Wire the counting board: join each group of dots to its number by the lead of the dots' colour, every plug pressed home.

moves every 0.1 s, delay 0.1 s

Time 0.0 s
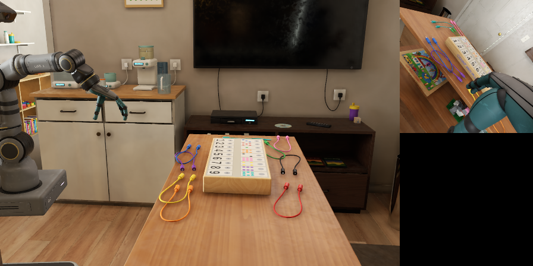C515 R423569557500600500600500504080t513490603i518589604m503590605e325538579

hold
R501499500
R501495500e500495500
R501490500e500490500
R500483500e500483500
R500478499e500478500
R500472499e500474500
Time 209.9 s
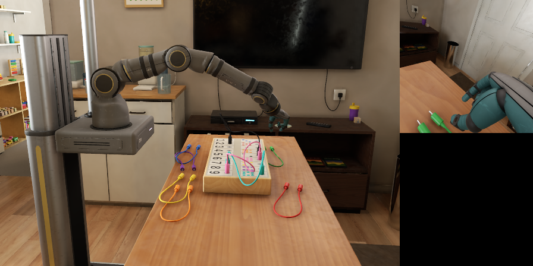C515 R574594601490589544598500522016t513519604i513559605m506536562e481522575

R499534510
R498527510
R498517508
hold
R499502501
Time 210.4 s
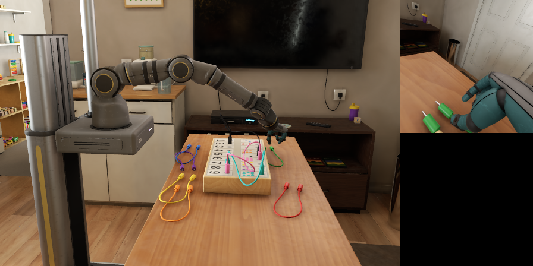C515 R573606605490589545598500522016t513519604i513559605m506536562e483531575

hold
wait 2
R499506503
R499512506501499500500
R498517508
R498517508
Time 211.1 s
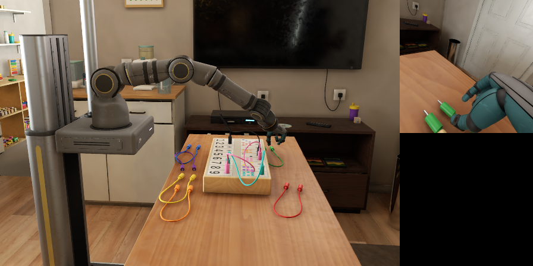C515 R573608606490589545598500522016t513519604i513559605m506536562e483532575

R498514507
R498511506
hold
hold
R500501500
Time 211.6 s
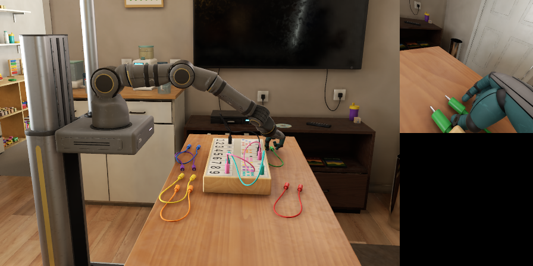C515 R572614609489588545597500523016t513519604i513559605m506536562e484536576

hold
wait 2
Rt500505500i500496500
hold
Ri500495500
Rt500505500i500495500
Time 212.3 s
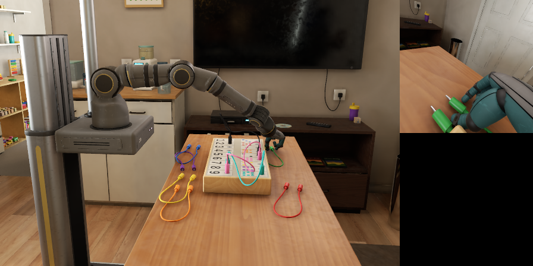C515 R572614609489588545597500523013t513521605i513557605m506536562e484536576

Rt499505500i500495500
Rt499505500i500495500
Rt499506500i500495500
Rt499506499i501495500
Rt499507499
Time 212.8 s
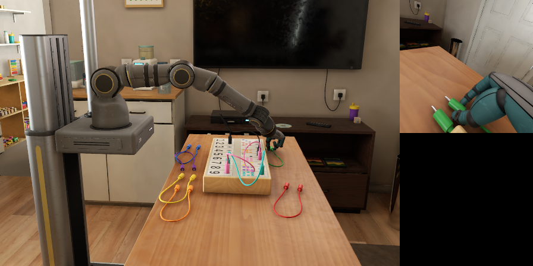C515 R572614609489588546597500523005t514526605i513550606m506536562e484536576

Rt499508497i501493497
Rt500515495i502486494m500500498
Rt501520492i504481491m500500497
hold
Ri503483492m500500497
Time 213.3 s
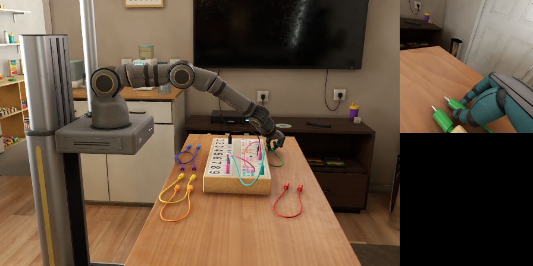C515 R572614609489588546597500523002t514528605i513548605m506537561e484536576

hold
Rm500500497
R500500499
Rt503518493i495482491m500500497
R500499499
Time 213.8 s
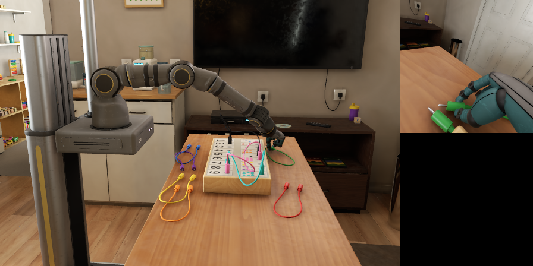C515 R572614609489588546597500523000t512530604i522547605m506537556e484536576

R500497499t507517493i496482491m500500498
R500493499
R500487499t508515495i499485494m500501498
R500485499t506511497i500491497
Rt503509498i501493498
